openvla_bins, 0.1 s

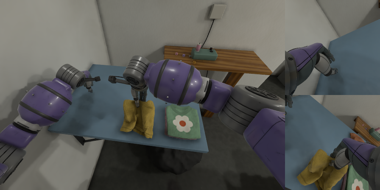R -23 35 569, -3 84 54, 13 -53 84, 0, tips 12 35 124, 21 50 125, 3 50 127, -12 47 122. L -271 -40 659, -4 56 83, 28 80 -53, 27, tips 15 -26 124, 21 -68 125, 4 -68 125, -13 -68 122. Base. Head 8 48. Camera 545, 0 -67 -74

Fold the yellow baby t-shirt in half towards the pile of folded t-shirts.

129 128 136 127 127 128 0 128 128 128 128 128 128 128 128 128 128 128 128 128 128 128 128 128 128 71 128 128 128 128 128 128 128 128 128 128 128 128 128 128 128 128 128
